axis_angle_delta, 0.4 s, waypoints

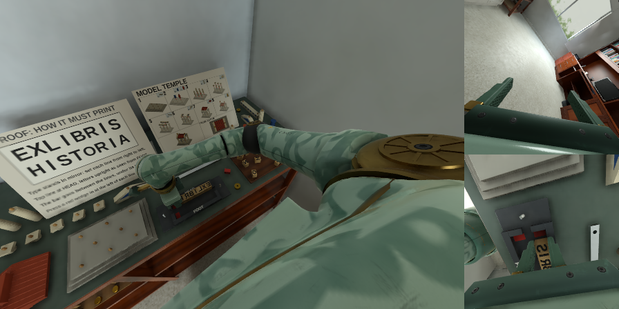R 424 -24 831, -1 0 -100, 99 -10 -1, 25. L -32 376 626, -91 34 -25, 10 75 65, 110. Base. Head -38 51. Camera 121 -47 1381, 49 -39 -78, -62 -79 0

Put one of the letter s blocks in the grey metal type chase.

right position: 0.2 -0.2 -0.1; rotation: -0.56 -0.83 0.07 0.4; gripper: 3.5
left position: 0.0 0.0 0.0
base: 0.0 0.0 0.0
